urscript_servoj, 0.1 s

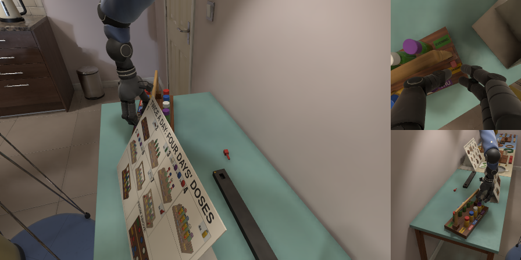R joints 102 21 -124 126 -66 -13 -19, 568 -84 99, 11 -9 -99, -87 -50 -5, 16, tips 0 -21 176, 15 20 178, -15 17 177. Torso joints 759. Camera 337 -680 543, 51 59 -62, 79 -62 6
servoj([1.7754, 0.3726, -2.1560, 2.2050, -1.1554, -0.2248, -0.3268])
rq_move(227)
set_thumb([0.000, -0.021, 0.176])
set_index([0.015, 0.020, 0.178])
set_middle([-0.015, 0.017, 0.177])
set_torso([0.759])

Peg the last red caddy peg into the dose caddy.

servoj([1.7759, 0.3718, -2.1551, 2.2056, -1.1561, -0.2230, -0.3251])
set_thumb([0.000, -0.021, 0.177])
set_middle([-0.015, 0.019, 0.178])
